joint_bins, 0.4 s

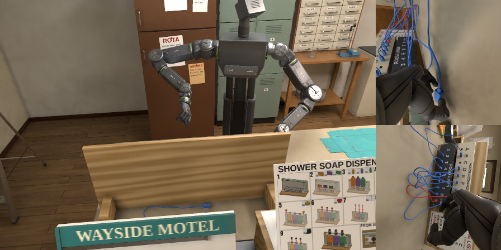R joints 62 79 -95 130 0 -46 27, 473 -301 184, 56 -47 -68, 64 77 0, 16, tips 14 19 91, 14 59 91, 5 36 62, -8 34 56, -18 33 50. L joints 23 44 -60 90 -11 -25 7, 540 218 5, 64 35 -69, -48 88 0, 16, tips 14 -19 90, 14 -60 92, 6 -37 62, -8 -34 55, -18 -32 50. Torso joints 815. Base. Camera 1737 30 1019, -82 -19 -54, -20 98 -4

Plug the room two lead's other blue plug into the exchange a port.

128 128 128 128 128 128 128 50 128 128 128 128 128 128 128 128 128 128 128 128 128 128 128 128 128 128 128 128 128 128 24 129 125 128 128 133 128 128 128 128 128 128 128 128 128 128 128 128 128 128
